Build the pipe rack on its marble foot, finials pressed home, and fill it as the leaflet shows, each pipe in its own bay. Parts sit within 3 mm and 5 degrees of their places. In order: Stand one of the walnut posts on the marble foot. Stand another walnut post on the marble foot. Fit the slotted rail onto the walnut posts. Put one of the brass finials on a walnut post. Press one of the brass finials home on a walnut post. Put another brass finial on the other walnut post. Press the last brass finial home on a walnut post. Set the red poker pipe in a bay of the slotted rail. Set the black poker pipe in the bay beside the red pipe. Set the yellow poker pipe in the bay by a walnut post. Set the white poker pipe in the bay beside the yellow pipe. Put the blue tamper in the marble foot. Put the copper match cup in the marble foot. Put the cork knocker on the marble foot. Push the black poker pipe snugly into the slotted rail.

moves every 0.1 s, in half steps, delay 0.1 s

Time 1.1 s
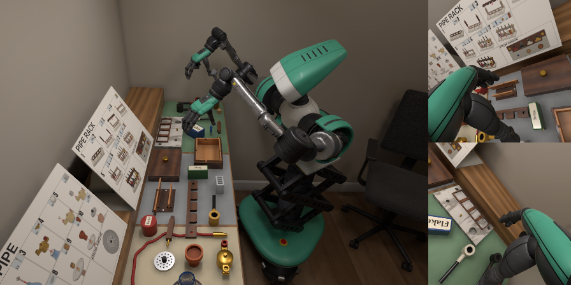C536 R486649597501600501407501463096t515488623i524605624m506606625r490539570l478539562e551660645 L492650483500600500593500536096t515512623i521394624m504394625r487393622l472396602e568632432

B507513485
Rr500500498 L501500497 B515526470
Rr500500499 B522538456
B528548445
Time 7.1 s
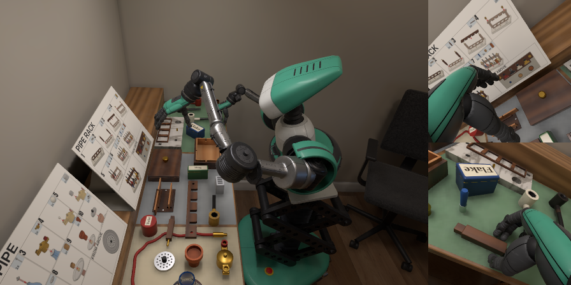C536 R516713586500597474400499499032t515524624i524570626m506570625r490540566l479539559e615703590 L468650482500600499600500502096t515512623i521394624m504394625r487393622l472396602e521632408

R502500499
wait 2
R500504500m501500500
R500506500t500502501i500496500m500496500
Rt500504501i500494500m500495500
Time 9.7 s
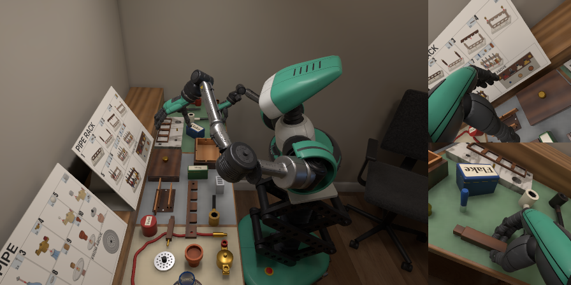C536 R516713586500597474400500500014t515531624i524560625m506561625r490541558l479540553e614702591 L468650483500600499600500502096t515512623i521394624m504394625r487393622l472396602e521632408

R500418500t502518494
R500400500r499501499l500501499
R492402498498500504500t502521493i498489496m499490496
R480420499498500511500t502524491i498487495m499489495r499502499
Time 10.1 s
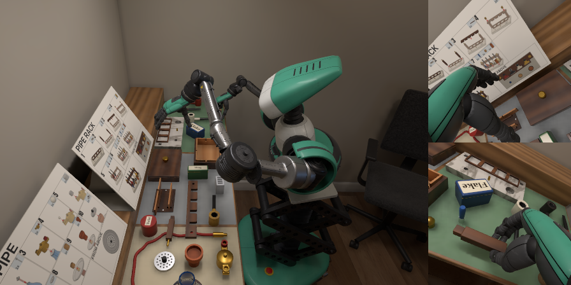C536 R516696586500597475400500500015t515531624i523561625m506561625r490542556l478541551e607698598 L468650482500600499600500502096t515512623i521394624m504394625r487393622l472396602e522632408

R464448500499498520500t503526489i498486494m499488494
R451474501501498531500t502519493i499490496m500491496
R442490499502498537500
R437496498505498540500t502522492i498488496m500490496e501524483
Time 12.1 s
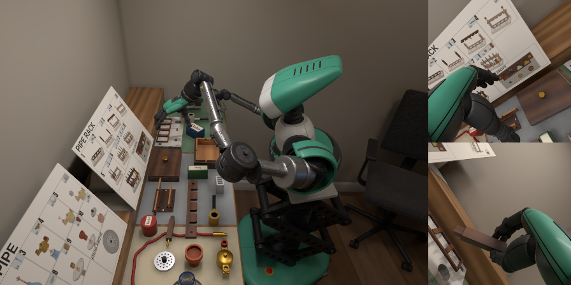C536 R467683584415553508450427453014t514531624i524560625m506561625r489543556l478542551e596704597 L468650482500600499600500502096t515512623i521394624m504394625r487393622l472396602e522632408

R471500502531490523500e479496509
R470502505532490520500t503523492i498488496m499490496
R470502505534490519500t503520493i498489496m500491496
R471502502535488518500t503522492i498488495m500490495
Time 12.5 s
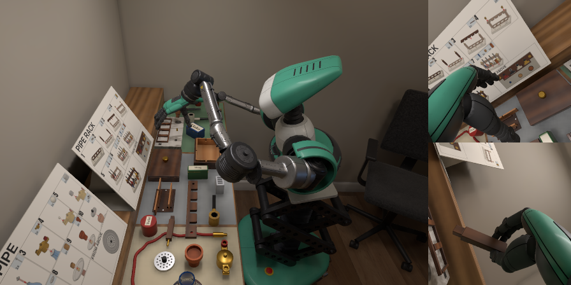C536 R460682585408538511464433435015t514531624i523560625m506561625r489543556l478542551e590707596 L468650482500600499600500502096t515512623i521394624m504394625r487393622l472396602e522632408

R472504504536486515500t503525491i498486495m500489495
R473504506535486513500t503526490m499488495
R472504509535486510500
R472506509537486509500
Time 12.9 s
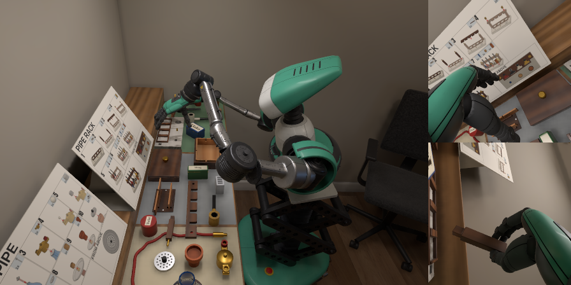C536 R454683586404525510477448418014t514531624i524560625m507561625r489543556l478542551e580711592 L468650482500600499600500502096t515512623i521394624m504394625r487393622l472396602e522632408

R473506510538484506500t502519494i498490496m499492496
R473508510535484503500t502518494e463474520
R473506513535484499500t503520493m499491496
R474508515536484496500t503519494m500492497
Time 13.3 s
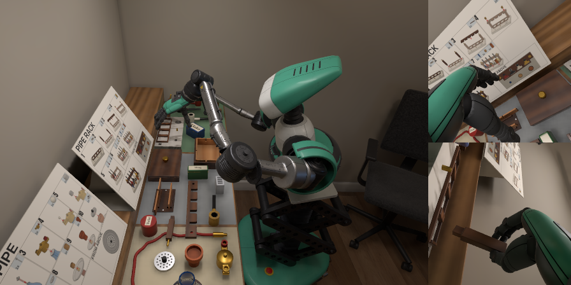C536 R448684587402519505489470405015t514531624i524560625m506561625r489543556l478542551e572707595 L468650482500600499600500502096t515512623i521394624m504394625r487393622l472396602e522632408

R477510515534484494500t503521493i498489496m500491496
R477510515532484491500t502519494m500492497
R480508513527486490500t502521493m499491496
R486506512519490492500t503524491i498487495m499490495
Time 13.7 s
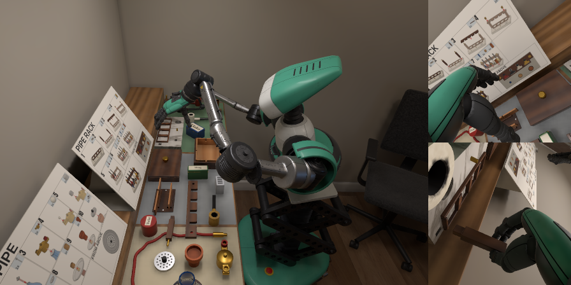C536 R443687590403523499499493400015t515531624i523560625m507561625r489543556l478542551e565699599 L468650482500600499600500502096t515512623i521394624m504394625r487393622l472396602e522632408

R494504506511494495500t503522493i498488496m499490496
Rt502518494i499490496m499492497
hold
R500500500
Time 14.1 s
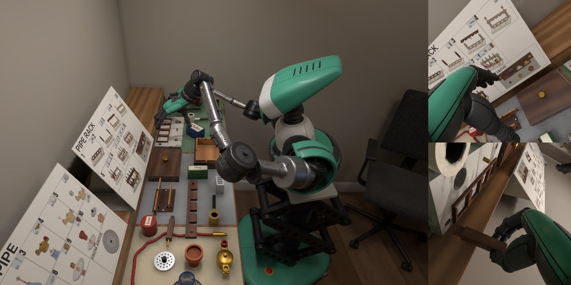C536 R442688591403526497503500400015t515531624i524560625m506561625r489543556l478542551e563697600 L468650482500600499600500502096t515512623i521394624m504394625r487393622l472396602e522632408

hold
hold
hold
R501502497497498499500
R498506497496496501500
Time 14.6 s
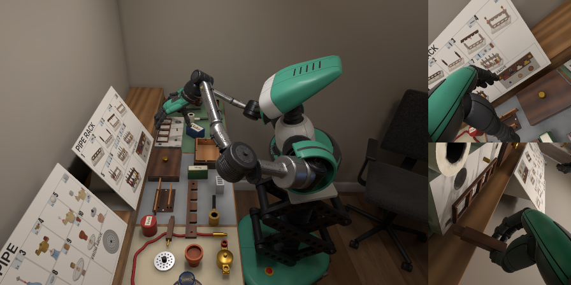C536 R442688591403526496503499400015t515531624i524560625m506561625r489543556l478542551e563697600 L468650482500600499600500502096t515512623i521394624m504394625r487393622l472396602e522632408

R498508497493496500500
R499508498494496502500
R500510500
R500512500498498501500
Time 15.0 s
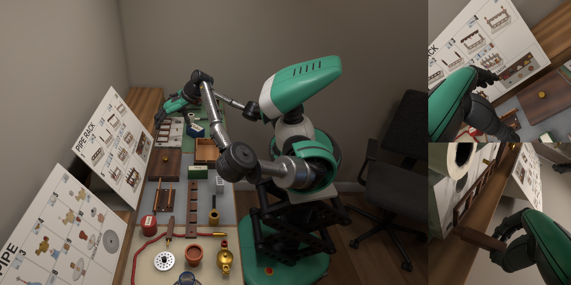C536 R441690591403525493506495400015t515531624i524560625m506561625r489543556l478542551e561698598 L468650482500600499600500502096t515512623i521394624m504394625r487393622l472396602e521632408

R500512500
R500512500
R500510500
R502510499
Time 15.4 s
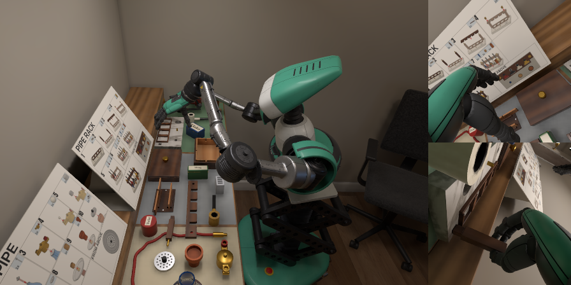C536 R441692591403525492507495400015t515531624i524560625m506561625r489543556l478542551e561699598 L468650482500600499600500502096t515512623i521394624m504394625r487393622l472396602e522632408

R502510499
R500512500
R500510500
R500510500
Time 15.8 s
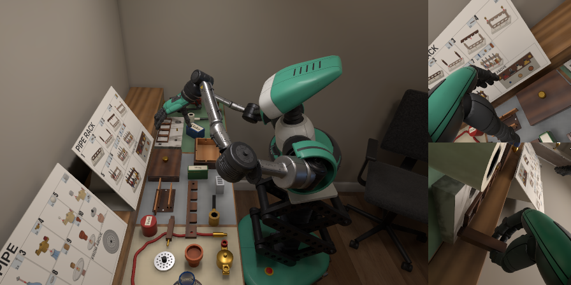C536 R441695591403525492506495400015t515531624i524560625m506561625r489543556l478542551e561700597 L468650482500600499600500502096t515512623i521394624m504394625r487393622l472396602e522632408

R500508500
R500508500
R502506499
hold
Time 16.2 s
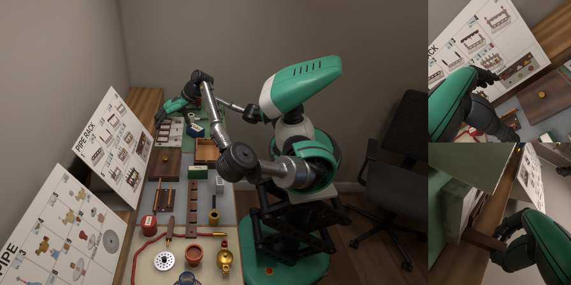C536 R441696590403525492506495400015t514531624i524560625m506561625r489543556l478542551e562701597 L468650482500600499600500502096t515512623i521394624m504394625r487393622l472396602e522632408

Rt503521493i497488496m500491496
R500500500t504525491i497487495m500489495
Ri497486495
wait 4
Rt503521493i499489496m499491496
Lr500504501
Li501500500m501500500r500524499l501512505
Rm500491496 Li502500500m502500500r501558481l504543504
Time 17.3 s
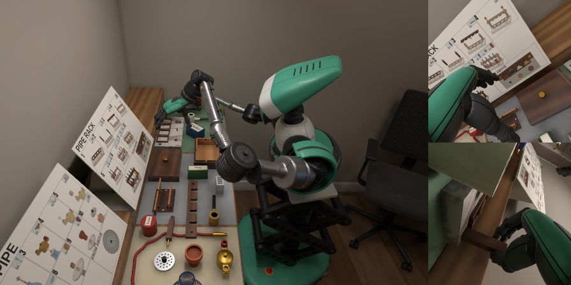C536 R441696590403525492506495400015t514531624i523560625m506561625r489543556l478542551e562701597 L468650482500600499600500502096t515512623i521394624m504394625r488396622l472396602e522632408

Li502500500r502560455l507563481
Lr503538450l506550456
Lr501510465l503522458
Li501500500r501500486l500501475
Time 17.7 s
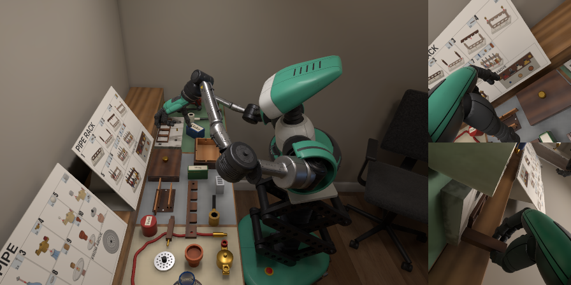C536 R441696590403525492506495400015t514531624i523560625m506561625r489543556l478542551e562701597 L468650482500600499600500502096t515512623i523394624m506394625r490460575l479462575e522632408

Lr500500495l500499494
Rt502514496i499492497m500494497 Ll501500498
Rt500503499i500498499m500499499 Ll501500498
Rt500499500i500501500m500501500 Lr500500499
Rt500499500i500502500m500501500
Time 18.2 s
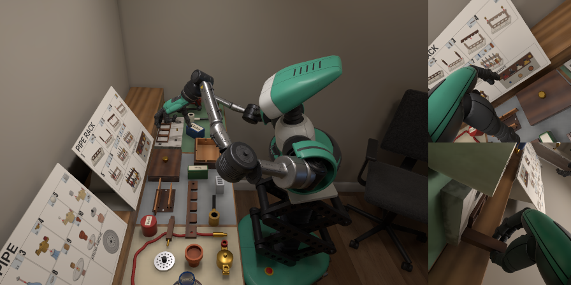C536 R441696590403525492506495400018t514529624i523561625m506562625r489543556l478542551e562701597 L468650482500600499600500502096t515512623i524395624m506394625r490460566l479461560e522632408

Rt500499500i500502500m500502500 Ll500500499
Rt500498500i500502500m500503500
Rt501494500i500507500m500507500r500499502l500499501
R500498500t501495500r501496504l501498505
Rt501497500r500499505l500499504
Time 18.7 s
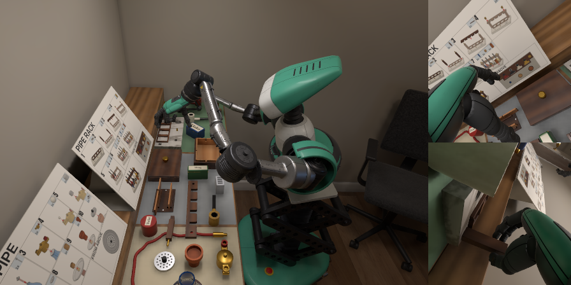C536 R441696590403525492506495400029t514524624i523567625m507568625r490542558l478540552e562701597 L468650482500600499600500502096t515512623i524395624m506394625r490460566l479461560e522632408

Ri500502500r500499503l501498504
R503498501r500501504l501499504 L501502497t500496501i500507501m500504500
R510496501l501499504 L502508484503500501500t500491501i500513501m500509500
R522492500r500501503l500501503 L501518466506500501500t500489501i500514501m500512500
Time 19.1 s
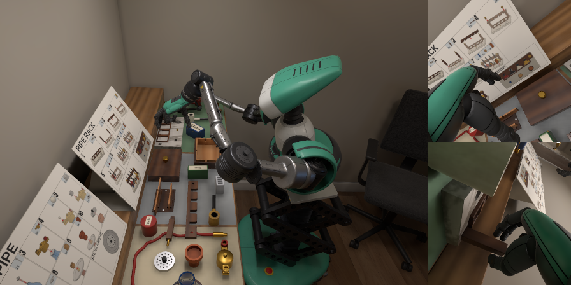C536 R442696591403525492506495400031t515523624i523569625m507570625r490541563l479539558e562701597 L468651482500600500600500502093t515508624i524402625m506398625r490460566l479461560e522633407

R536484500i500501500r500500502l500500502 L503534438510500501500t500487500i500512500m500512500
R546476501 L504548418512500500500t500488500i500511500m500512500
R549464502r500499501 L504556407513502498500t500487500i500511500m500512500
R548456500r500499501 L504556404514502500500t500486500i500511500m500512500e554552400
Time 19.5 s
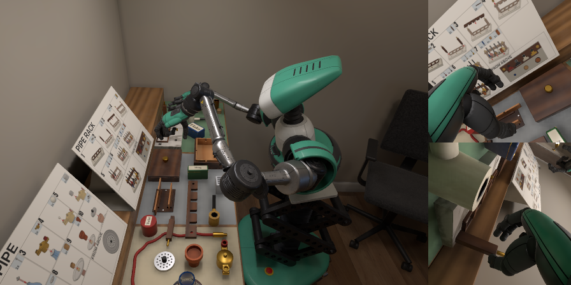C536 R450692591403525493506495400032t515523624i523570625m507570625r490541565l478539560e570701599 L468659468500600508600500501062t515493624i524417626m506414625r490460566l479461560e527642391

R556450494 L505558401514502500500t500488500i500512500m500512500e565548405
R568450484 L505558401514500500500t500490500i500505500m500512500e574548411
R582450475 L505558401515500497500t500492500i500506500m500505500e575546425
R591452472 L505556401516500499500t500498500m500505500e584540431
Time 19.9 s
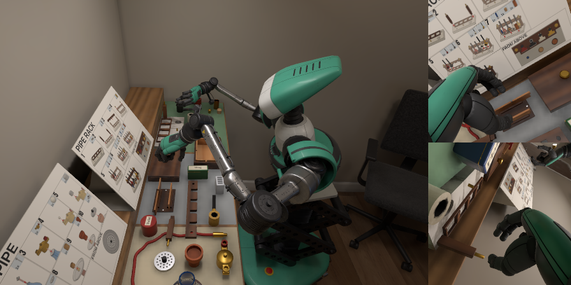C536 R465680588403525493506495400032t515523624i523570625m507570625r490540566l479539560e580702600 L469672446500598519600500500035t515478624i524428626m506427625r490460566l479461560e541651373

R595454469 L505558401514502500500t500497500
R595452469 L503558402514502500500t500497499i499503499m500504499
R595452469 L504558404514502500500t500501500i500500499m500501500
R595452469e546514479 L503560402514500500500t499500500i500499500
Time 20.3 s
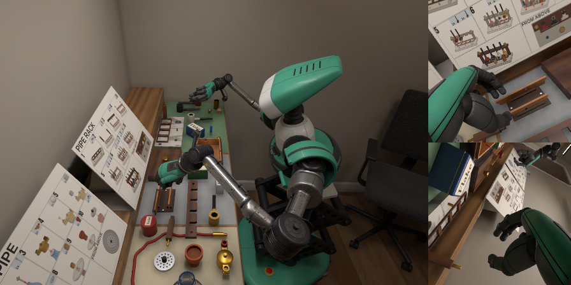C536 R482672583403525493506495400032t515523624i523570625m507570625r490540566l479539560e591706596 L470683430500596528600500499030t515476624i523432625m506431625r490460566l479461560e558658362

R593454470e542512480 L505558401514500500500
R584458471 L506558403514500500500t500499500
R562470478 L505556406514502500500
R537480488 L503550417512502500500
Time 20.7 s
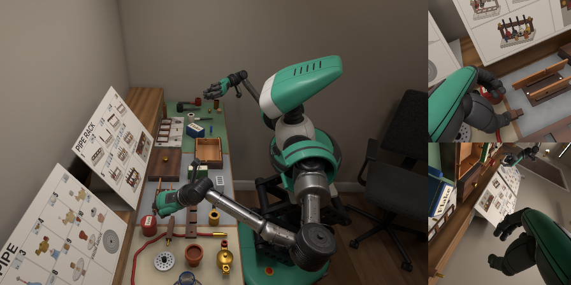C536 R499664578403525493506495400032t515523624i523570625m507570625r490540566l479539560e598709592 L471694411500592538600500499032t515477624i524430625m506430625r490460566l479461560e573659358

R517490496 L502538437509500499500
L501524461
L501510483503500501500
hold
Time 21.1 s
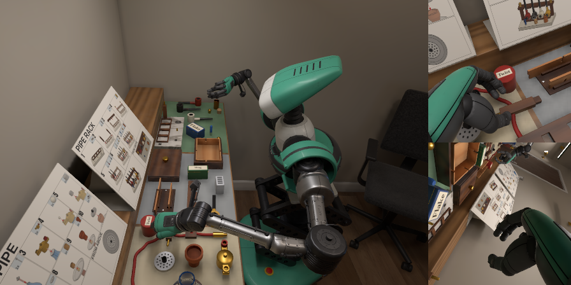C536 R501663577403525493506495400032t515523624i523570625m507570625r490540566l479539560e598709592 L471700402501591542600500498032t515477624i524430625m506430625r490460566l479461560e577659357

R500500500
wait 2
L498504501
L499510503
L499522506
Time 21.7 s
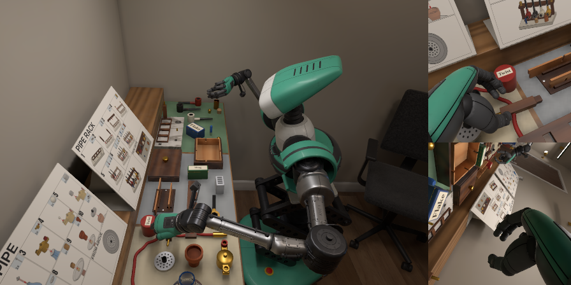C536 R501663577403525493506495400032t515523624i523570625m507570625r490540566l479539560e598709592 L471701402501591542600500498032t515477624i524430625m506430625r490460566l479461560e577659357

L497534507
L497542507
L499544503
L500536500
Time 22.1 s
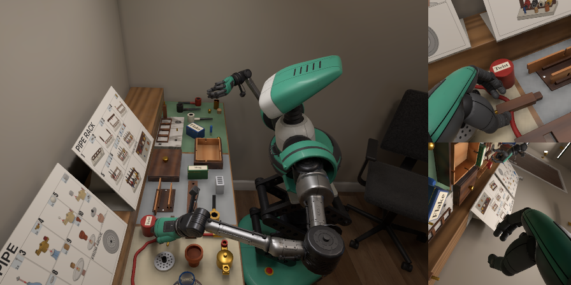C536 R501663577403525493506495400032t515523624i523570625m507570625r490540566l479539560e598709592 L471708403501591542600500498032t515477624i524430625m506430625r490460566l479461560e576660357

L500526500
L500512500
hold
hold
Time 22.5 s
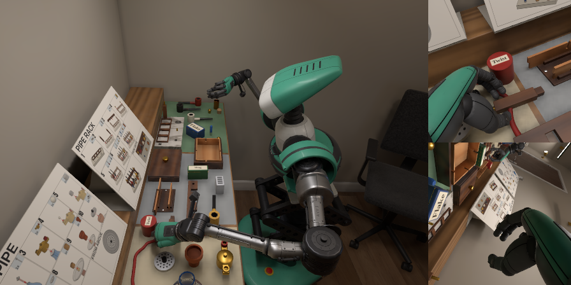C536 R501663577403525493506495400032t515523624i523570625m507570625r490540566l479539560e598709592 L471712403501591542600500498032t515477624i524430625m506430625r490460566l479461560e576661358

L500500500
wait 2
L500500500
L500502500
L500506500
L500508500
L500508500
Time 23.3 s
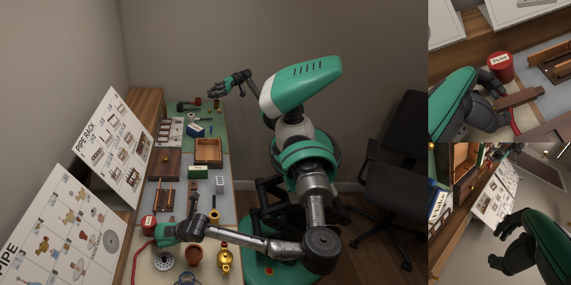C536 R501663577403525493506495400032t515523624i523570625m507570625r490540566l479539560e598709592 L471713403501591542600500498032t515477624i524430625m506430625r490460566l479461560e576661358

L503508501
L500500500
L502498499m501499501
hold
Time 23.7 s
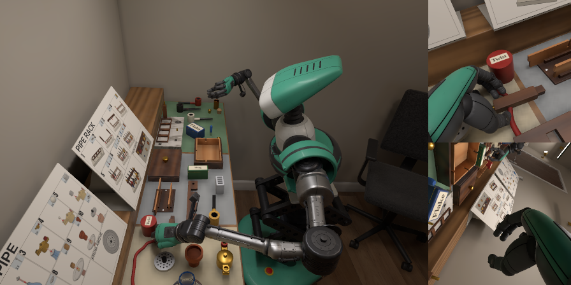C536 R501663577403525493506495400032t515523624i523570625m507570625r490540566l479539560e598709592 L470713403500591542600500498032t515477624i524430625m506430625r490460566l479461560e576661358

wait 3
L501502502m499500500
L501504502t500498500i500503500m499503500
Lt500495500i500505500m500506500
Li500505500m500505500
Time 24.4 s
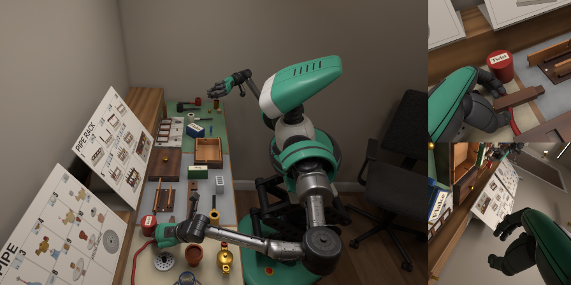C536 R501663577403525493506495400032t515523624i523570625m507570625r490540566l479539560e598709592 L471713403500591542600501498028t515475624i524432625m506432626r490460566l479461560e576661358

Lt500496500i500505500m500506500
Lt500496500i500505500m500506500
Li500505500
Lt500496500i500506500m500506500
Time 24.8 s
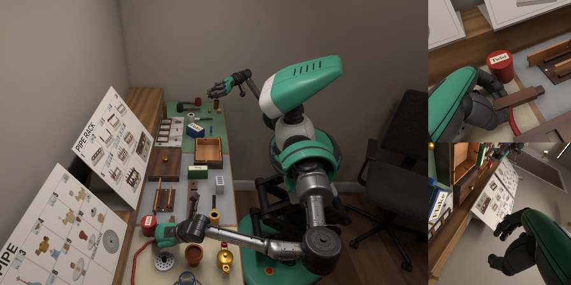C536 R501663577403525493506495400032t515523624i523570625m507570625r490540566l479539560e598709592 L471713403500591542600501498018t515471624i524438626m507438626r490460566l479461560e576661358

Lt500496499i499503499m499503499
Lt501485495i499507497m499507496r500499498l500500498
Lt503475490i498511495m499511494r500500497
Lt503472489i498513495m499513494r500500497l501500497
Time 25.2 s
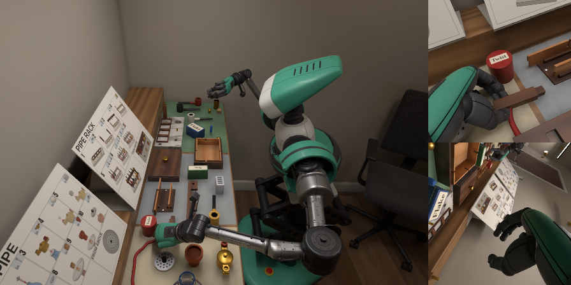C536 R501663577403525493506495400032t515523624i523570625m507570625r490540566l479539560e598709592 L471713403500591542600500498015t515469624i524439625m507439625r490460564l479461558e576661358

Lr500500497
Lt503474490i498514495r500500497l501499497
Lr500500497
Lr500500497l500500498
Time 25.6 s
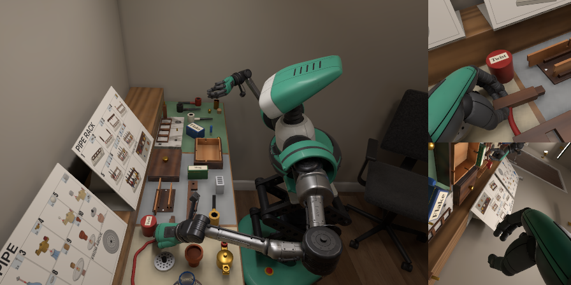C536 R501663577403525493506495400032t515523624i523570625m507570625r490540566l479539560e598709592 L471713403500591542600500498014t515468624i524439625m506439625r490460561l479460555e576661358

Lr500499497l500500498
L499498498
L499490498r500499498l500499498
L498470501497502499500
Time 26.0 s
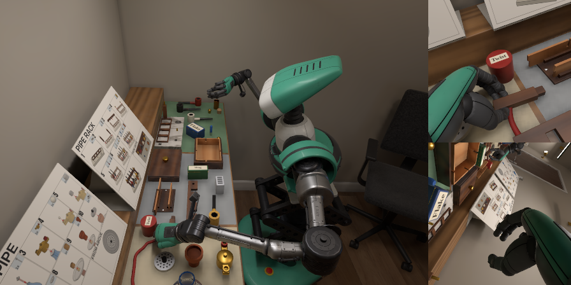C536 R501663577403525493506495400032t515523624i523570625m507570625r490540566l479539560e598709592 L471713403501591542600500498014t515469624i525440625m506439625r490459558l479460553e576661358

L498444508493506500500t502481494i497510497m499509497r500499498l500499498
L496422519487512502500t502482494i497509497l500499499
L492408532479520504500r499499499
L490400540474524505500t503479492i498511496m500510495r499498499
